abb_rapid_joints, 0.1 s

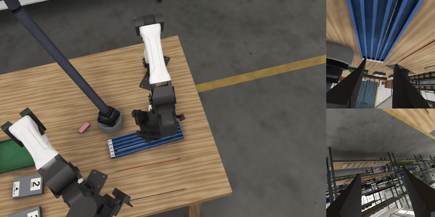R joints -24 -50 134 51 71 -6, 255 -330 159, 74 3 -68, 11 98 16, 75. L joints 57 13 106 58 49 -84, 180 -22 67, -51 -40 -76, 62 -79 0, 51. Camera 502 -430 1097, -26 44 -86, 92 40 -7
T_ROB_R: MoveAbsJ [-23.8,-49.7,134.1,51.3,71.0,-5.8], vmax, fine, tool0;
T_ROB_R: g_MoveTo 75.0;
T_ROB_L: MoveAbsJ [56.5,13.0,105.5,57.6,49.4,-84.0], vmax, fine, tool0;
T_ROB_L: g_MoveTo 51.0;

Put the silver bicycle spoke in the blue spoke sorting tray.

T_ROB_L: MoveAbsJ [54.9,12.1,99.4,65.8,49.4,-86.2], vmax, fine, tool0;
T_ROB_L: g_MoveTo 60.0;
